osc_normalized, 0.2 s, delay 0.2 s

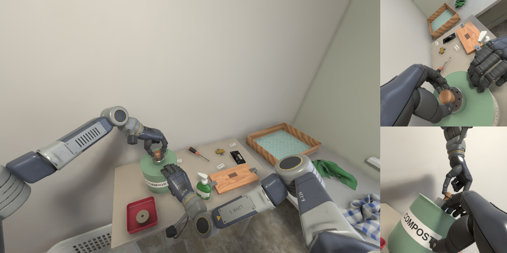R 512 31 116, 72 38 -58, 52 27 81, 62, tips 15 8 125, 21 85 125, 4 86 125, -12 86 122, -27 88 109. L 599 67 191, -1 0 -100, -37 93 0, 23, tips 15 -28 124, 24 -66 125, 7 -66 125, -10 -43 56, -22 -42 51. Base. Camera 119 -12 659, 81 -11 -58, -14 -99 0

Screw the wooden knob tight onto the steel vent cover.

[0.000, 0.000, 0.000, 0.000, 0.000, 0.000, 0.03, 0.000, 0.000, 0.000, 0.000, 0.000, 0.000, 0.000, 0.000, 0.000, 0.000, 0.000, 0.000, 0.000, 0.000, 0.000, -0.005, 0.001, 0.001, 0.004, 0.002, 0.464, 0.36, 0.000, 0.012, 0.000, 0.000, -0.009, -0.001, 0.000, -0.015, -0.002, 0.000, 0.000, 0.000, 0.000, 0.000, 0.000, 0.000, 0.000, 0.000]
